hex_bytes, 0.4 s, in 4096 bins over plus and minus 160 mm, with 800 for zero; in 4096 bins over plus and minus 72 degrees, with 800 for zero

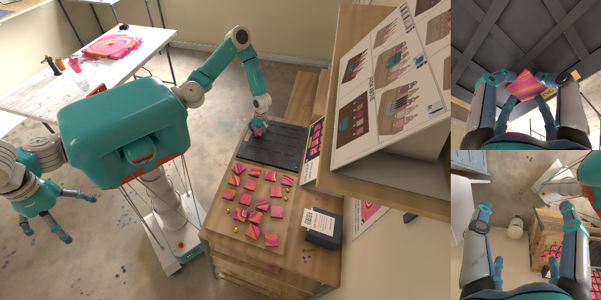R -422 513 237, 1 100 1, 83 -1 56, 126, tips 0 -73 123, 72 0 123, 0 72 123, -72 0 123. L 140 897 884, -2 100 6, -34 5 -94, 45, tips 0 29 122, 29 0 123, 0 -29 123, -29 0 123. Base. Camera 1781, -3 76 64, 100 4 0

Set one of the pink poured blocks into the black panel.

8008008008008008000008008008008008008008008008008008008007ED7F080C7D782A801C2C800800800800800800800800800800800800800800800
